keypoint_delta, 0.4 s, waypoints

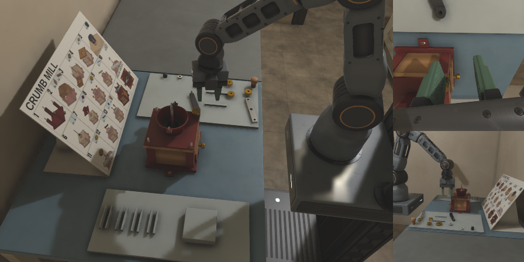R 44 642 682, -1 100 0, 100 1 9, 41. Base. Camera 782, 1 77 64, 100 -2 0

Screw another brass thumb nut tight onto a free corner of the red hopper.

R548525568510499467493499536 B500500500
